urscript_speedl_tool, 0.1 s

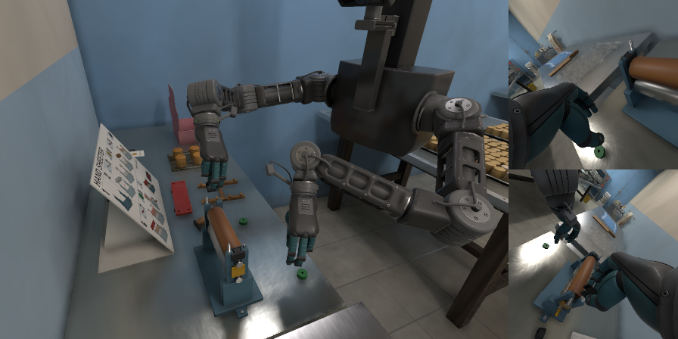R -96 364 598, -16 98 -8, 40 -1 -92, 14, tips 15 33 124, 23 62 125, 6 62 125, -10 43 56. L 101 479 485, -8 100 -3, -3 2 100, 42, tips 15 -19 125, 24 -75 125, 6 -75 125, -10 -40 66. Base. Camera 588, 1 48 88, 100 -3 0

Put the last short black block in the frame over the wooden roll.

speedl(in_tool([0.004, -0.005, 0.001, 0.00, 0.00, 0.00]), a=5) # right
rq_move(255) # right
set_thumb([0.000, 0.000, 0.000]) # right
set_index([0.000, 0.000, 0.000]) # right
set_middle([0.000, 0.000, 0.000]) # right
set_ring([0.000, 0.000, 0.000]) # right
speedl(in_tool([-0.153, 0.079, 0.102, -0.09, -0.20, 0.48]), a=5) # left
rq_move(146) # left
set_thumb([0.000, 0.000, 0.000]) # left
set_index([0.000, 0.000, 0.000]) # left
set_middle([0.000, 0.000, 0.000]) # left
set_ring([0.000, 0.000, 0.000]) # left
set_base([0.000, 0.000, 0.00])
